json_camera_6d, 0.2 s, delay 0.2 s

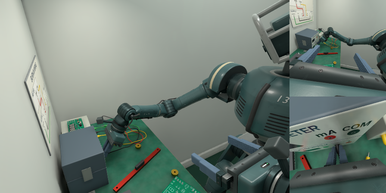R -176 245 733, -48 87 13, -46 -37 81, 10. L 168 125 397, -45 -18 88, 88 -24 40, 110. Base. Camera 586, -2 -90 -43
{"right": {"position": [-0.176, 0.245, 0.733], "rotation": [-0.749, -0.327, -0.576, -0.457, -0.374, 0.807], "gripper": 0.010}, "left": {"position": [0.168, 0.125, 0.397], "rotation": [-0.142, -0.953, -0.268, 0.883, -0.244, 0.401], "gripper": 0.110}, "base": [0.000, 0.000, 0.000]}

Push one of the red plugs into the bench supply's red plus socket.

{"right": {"position": [-0.174, 0.243, 0.733], "rotation": [-0.750, -0.326, -0.576, -0.457, -0.375, 0.807], "gripper": 0.023}, "left": {"position": [0.169, 0.125, 0.397], "rotation": [-0.141, -0.953, -0.268, 0.883, -0.244, 0.401], "gripper": 0.110}, "base": [0.000, 0.000, 0.000]}
